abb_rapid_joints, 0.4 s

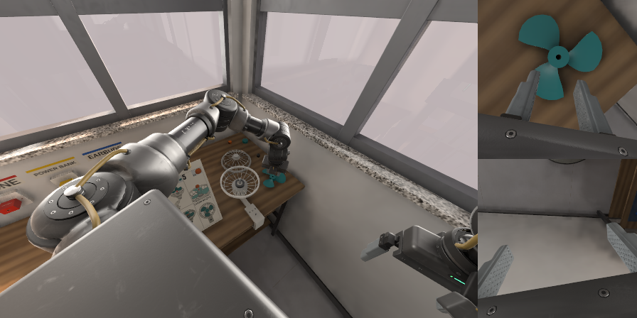R joints 127 23 -107 139 -63 20 -153, 356 -153 336, 0 0 -100, 0 100 0, 110. L joints 87 25 -114 82 -60 -18 -16, 632 253 93, 31 10 -95, 30 -95 -1, 41. Torso joints 812. Base. Head 40 45. Camera 113 52 711, 55 45 -70, 64 -77 0
T_ROB_R: MoveAbsJ [126.7,22.7,-106.9,139.4,-62.9,20.4,-153.4], vmax, fine, tool0;
T_ROB_R: g_MoveTo 110.0;
T_ROB_L: MoveAbsJ [87.2,25.2,-114.3,82.0,-59.7,-17.5,-15.7], vmax, fine, tool0;
T_ROB_L: g_MoveTo 40.9;
Set_torso [812.0];
Set_base [0.0,0.0,0.0];
Set_head [39.6,44.7];

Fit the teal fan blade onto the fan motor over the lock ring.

T_ROB_R: MoveAbsJ [126.7,22.8,-106.9,139.3,-62.9,20.4,-153.5], vmax, fine, tool0;
T_ROB_L: MoveAbsJ [83.6,23.2,-115.2,73.5,-55.0,-16.0,-21.3], vmax, fine, tool0;
Set_base [0.1,0.0,0.0];
